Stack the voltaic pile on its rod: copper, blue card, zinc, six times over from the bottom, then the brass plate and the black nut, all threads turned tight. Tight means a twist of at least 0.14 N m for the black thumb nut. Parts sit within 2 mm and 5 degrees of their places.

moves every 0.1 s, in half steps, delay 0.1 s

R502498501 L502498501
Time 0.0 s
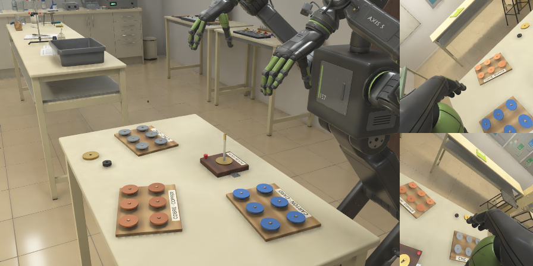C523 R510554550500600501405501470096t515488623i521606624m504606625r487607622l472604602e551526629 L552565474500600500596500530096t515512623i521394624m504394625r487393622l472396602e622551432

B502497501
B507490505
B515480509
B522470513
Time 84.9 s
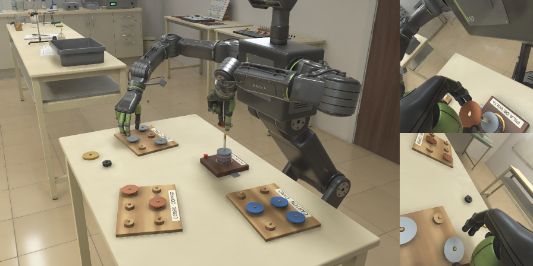C523 R440637581499600497461497408056t515511624i524582625m506582625r490540566l478539559e470577677 L521613535500600503512503401041t516482624i523426625m507426625r490458560l478460555e580567465

L502520501
L504530501
L502528501
L500520502
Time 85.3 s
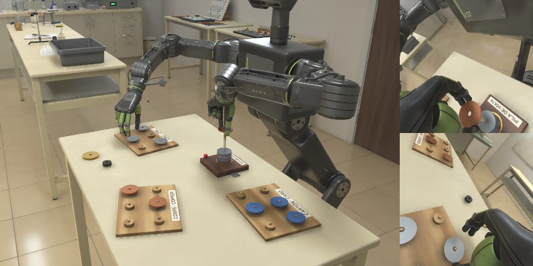C523 R440637581499600497461497408056t515511624i524582625m506582625r490540566l478539559e470577677 L521618535500600503512503401041t516482624i523426625m507426625r490458560l478460555e580569465

L499512502
L499506502
L500502502
L502502501
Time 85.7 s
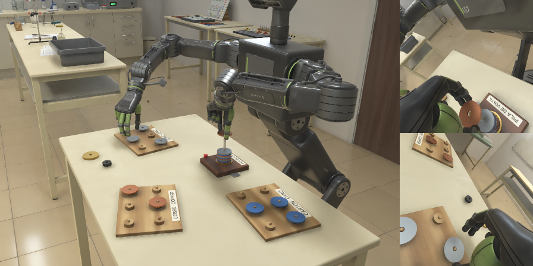C523 R440637581499600497461497408056t515511624i524582625m506582625r490540566l478539559e470577677 L520621536500600503512503401041t516482624i523426625m507426625r490458560l478460555e579570465

L502500500
hold
Lt499494500
hold
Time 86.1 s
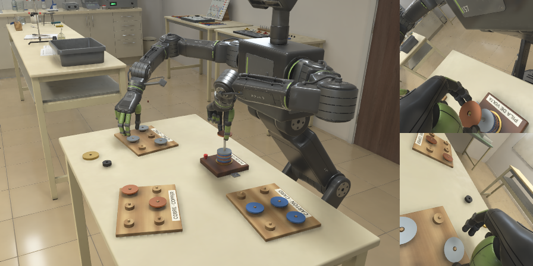C523 R440637581499600497461497408056t515511624i524582625m506582625r490540566l478539559e470577677 L520621536500600503512503401041t516482624i523426625m507426625r490458560l478460555e579570465

L502506501
L500520502
L500534500t499496500i500502500e498510499
L500546500m500502500r500500501l501500501e496512499
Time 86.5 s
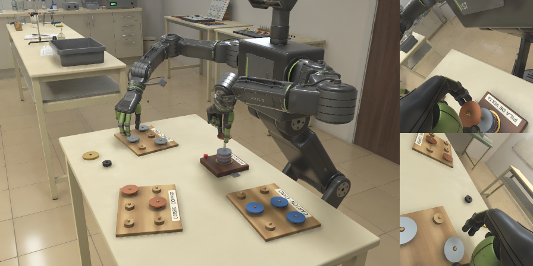C523 R440637581499600497461497408056t515511624i524582625m506582625r490540566l478539559e470577677 L520624536500600503512503401041t515482625i524426625m507426625r490458560l478460555e578571465

L500548500t499497500i500501500m500501500r500501501e496514499
L500542500r500501502l501501502
L502528500t500499500r500500501l500500501
L502512501t500500499i500501500m500501500r500499499l500500499
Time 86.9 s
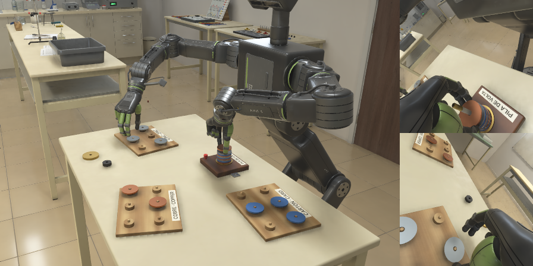C523 R440637581499600497461497408056t515511624i524582625m506582625r490540566l478539559e470577677 L520634536500600503512503401042t515483625i524426626m507426625r490459562l479460556e577574465

L502502501t500502500i500498500m500498500
L502500501t500504500i500495500m500496500
L502486501t500507500i500491500m500492500r500501501l500500501
L502462500t500504500i500493500m500494500r500501503
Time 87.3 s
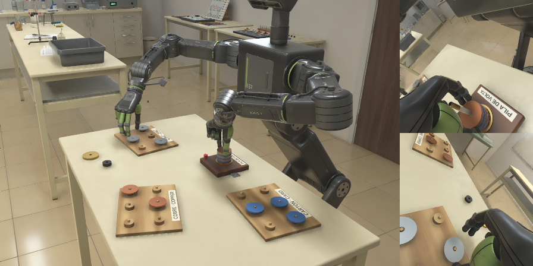C523 R440637581499600497461497408056t515511624i524582625m506582625r490540566l478539559e470577677 L520635536500600503512503401048t515486625i524423626m507423626r490458561l478460555e577575465

L504434499i500497500r500502503l501501503
L503410497m499499500r500501503
L506412482500496500500t500499500r500500502l501501502e521466501
L513436460500488500500r500500502l500500502
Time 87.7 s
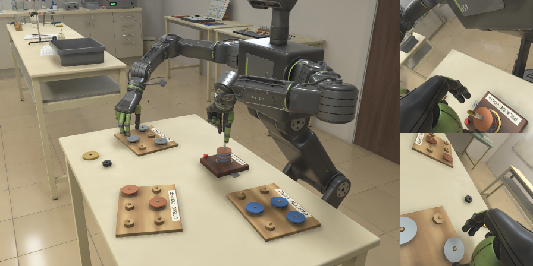C523 R440637581499600497461497408056t515511624i524582625m506582625r490540566l478539559e470577677 L520620535500600503512503401056t515489625i524418626m506418626r490460564l479461558e579571465

L514466449500486500500
L514488455500488500500r500500501
L513500452500488500500
L514510433498482500500
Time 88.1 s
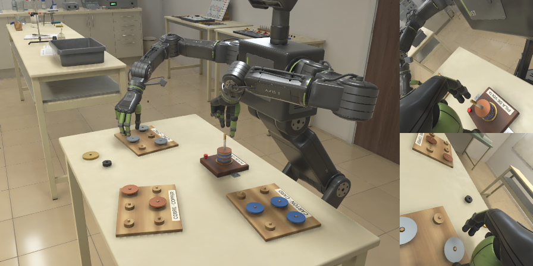C523 R440637581499600497461497408056t515511624i524582625m506582625r490540566l478539559e470577677 L523613525499600503522503402055t515488625i524418626m506418626r490460566l479461559e589569464

L518522415498476499500
L524532405500472498500
L525538401500470500500
L525540401498470500500
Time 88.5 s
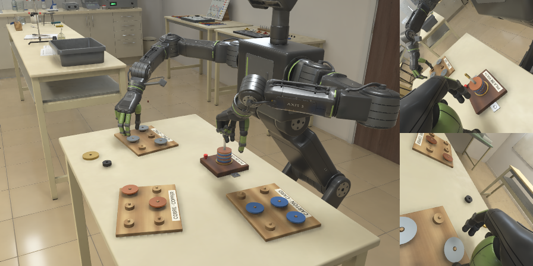C523 R440637581499600497461497408056t515511624i524582625m506582625r490540566l478539559e470577677 L527619506499600503540503408055t515488625i524418626m506418626r490460566l479461559e604574465

L523542402498472500500
L522542404500472500500
L522542406500472500500
L522542406498472500500
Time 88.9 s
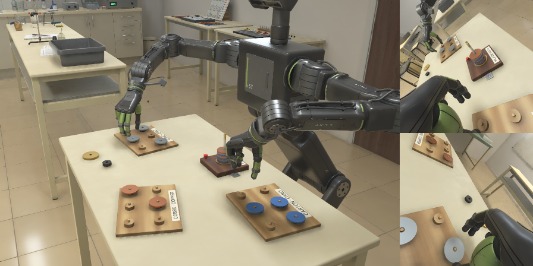C523 R440637581499600497461497408056t515511624i524582625m506582625r490540566l478539559e470577677 L532629484498600503559503419055t515488625i524418626m506418626r490460566l479461559e617578468

L519536417498474500500
L514526439498480500500
L509516461498488500500
hold
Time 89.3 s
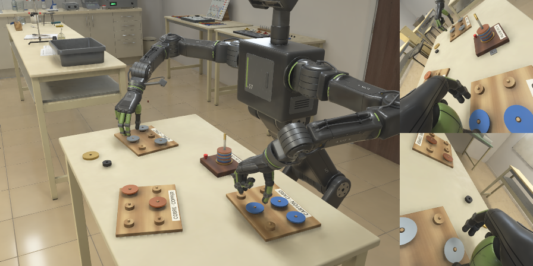C523 R440637580499600497461497408056t515511624i524582625m506582625r490540566l478539559e470577677 L536637467498600502572503431055t515488625i524418626m506418626r490460566l479461559e622580470

hold
L501496504500500498500
hold
hold
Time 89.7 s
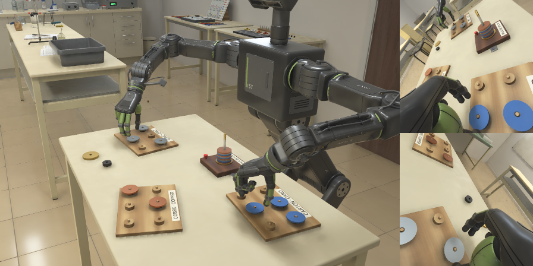C523 R440637581499600497461497408056t515511624i524582625m506582625r490540566l478539559e470577677 L536637467499600502573502431055t515488625i524418626m506418626r490460566l479461559e622580470

L502514501
L505530503
L505534503
L503530503t500496500i500505500m500505500
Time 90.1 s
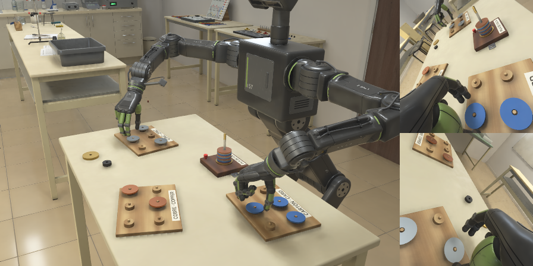C523 R440637581499600497461497408056t515511624i524582625m506582625r490540566l478539559e470577677 L537641467499600502573502431055t515488625i524418626m506418626r490460566l479461559e622580470

L502518501
L502506501t500496500i500505500m500505500
Lt500496500i500504500m500504500
Lt500496500
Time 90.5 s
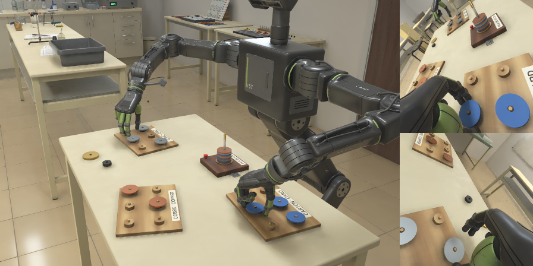C523 R440637581499600497461497408056t515511624i524582625m506582625r490540566l478539559e470577677 L537645466499600502573502431046t515484625i524423626m506423626r490460566l479461559e621580470

Lt500496499i500503499m500503499r500500499l500500499
L500496502t500496499r500500497l500500498
L500492502t500495499i500504499m500504499l501500497
L500486502r500500497
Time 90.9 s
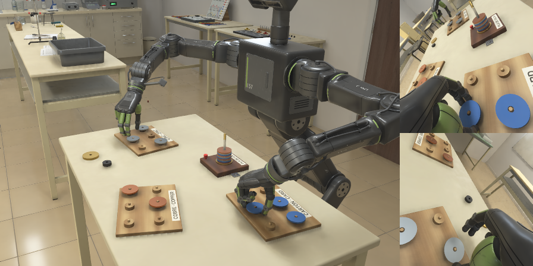C523 R440637581499600497461497408056t515511624i524582625m506582625r490540566l478539559e470577677 L537645467499600502573502431042t515482624i524426625m506425625r490460564l478461558e621580470

L501474504r500500497l501499498
L500460510500502500500r500499498l500499498
L496452532500510500500r500499498
L488450559500516500500
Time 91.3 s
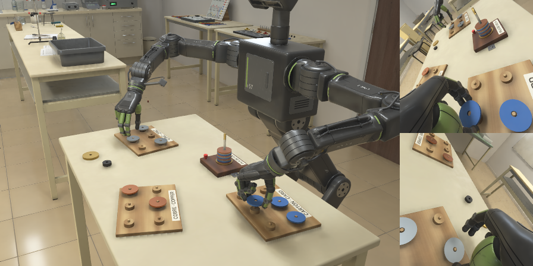C523 R440637581499600497461497408056t515511624i524582625m506582625r490540566l478539559e470577677 L537639468499600502572502430041t515482624i524426625m506426625r490460561l479460555e622580470

L483452580500522500500
L480452594500528500500
L479452600500530500500
L478452602500530500500
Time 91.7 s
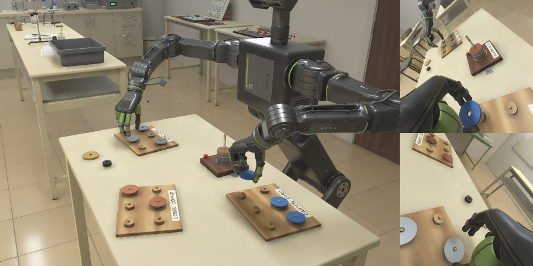C523 R440637581499600497461497408056t515511624i524582625m506582625r490540566l478539559e470577677 L533628486499600502558502418041t515482624i524426625m506426625r490459560l479460555e619579469

L477454600500530500500
L479454598502528500500
L480458602502528500500
L479464606502530501500e420452493
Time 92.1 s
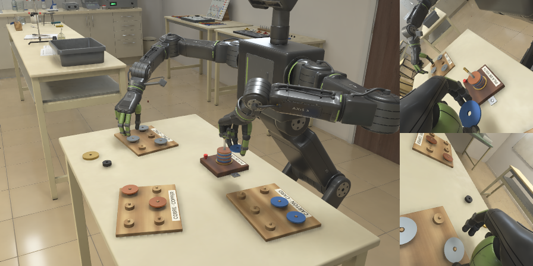C523 R440637581499600497461497408056t515511624i524582625m506582625r490540566l478539559e470577677 L527618508500600502538502408041t515482624i524426625m506426625r490459560l479460555e607577465

L477472605500530502500e415446496
L477478600500528500500e406462503
L484490584502522500500e421482505
L488494561502516501500e440486509
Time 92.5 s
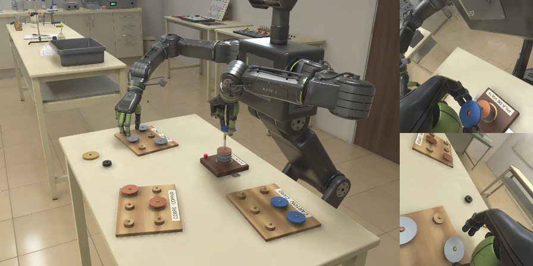C523 R440637581499600497461497408056t515511624i524582625m506582625r490540566l478539559e470577677 L522613530500600502517502401041t515482624i524426625m506426625r490459560l479460555e587569464

L498496532
hold
hold
L502500500
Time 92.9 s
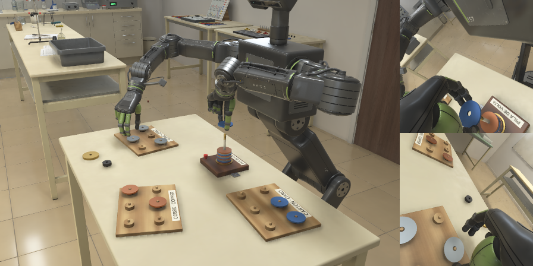C523 R440637581499600497461497408056t515511624i524582625m506582625r490540566l478539559e470577677 L521613535500600503512503401041t515482624i524426625m506426625r490459560l479460555e580566465

L500502500
L500514500
L502526500
L504528499t501495499i499502500l500500499
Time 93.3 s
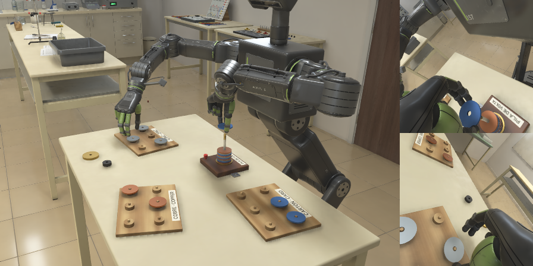C523 R439637581499600497461497408056t515511624i524582625m506582625r490540566l478539559e470577677 L520615535500600503512503401041t515482624i524426625m506426625r490459560l479460555e580567465

L504526501
L500518502
L499510502
L499504502
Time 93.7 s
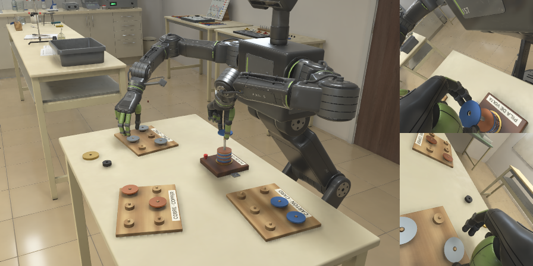C523 R440637581499600497461497408056t515511624i524582625m506582625r490540566l478539559e470577677 L520620535500600503512503401041t516482624i523426625m506426625r490459560l479460554e579570465

L500502502
hold
hold
hold
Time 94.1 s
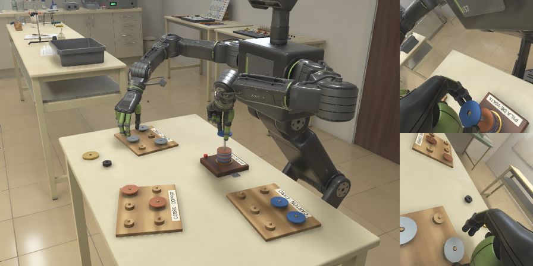C523 R440637581499600497461497408056t515511624i524582625m506582625r490540566l478539559e470577677 L520621536500600503512503401041t516482624i523426625m506426625r490459560l479460554e579570465

R504512501 L502512500
R506528500 L500526500
R506534499 L500540502
R504528499t500505500i500495500m500495500 L500548502
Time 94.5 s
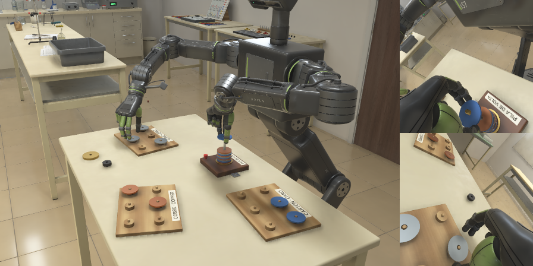C523 R440641581499600497461497408056t515511624i524582625m506582625r490540566l478539559e470578676 L520625536500600503512503401041t516482624i523426625m506426625r490459560l479460554e579571465

R502516501 L500542500e496514499
R502506501t500505500i500495500m500495500 L500530500t499496500i500502500m500502500e492506502
Rt500504500i500496500m500496500 L502518501t499499500i500501500m500501500
Rt500500501i501500500m500500501 L502508501t500501500i500499500m500499500
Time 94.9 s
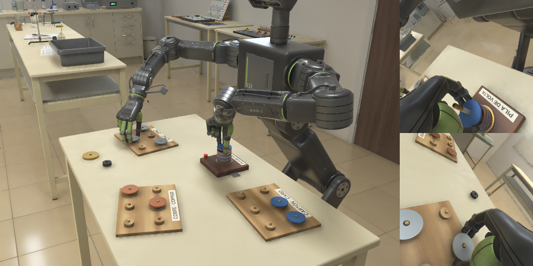C523 R440644581499600497461497408046t515516624i524577625m506577625r490540566l478539559e470579676 L520634536500600503512503401041t516482624i524426625m506426625r490459560l479460554e578575465

Rt500504500i500498500m500498500r500500499l501500499 L502502500t500503500i500497500m500496500
Rt500505500i500497500r500500497l501500497 L502496500t500505500i500494500m500494500
R502492500t500505499m500497499 L502474501t500505500i500494500m500493500r500500502l500500502
R502484500t500505499i500496499m500497499r500500497 L502448501r500501504
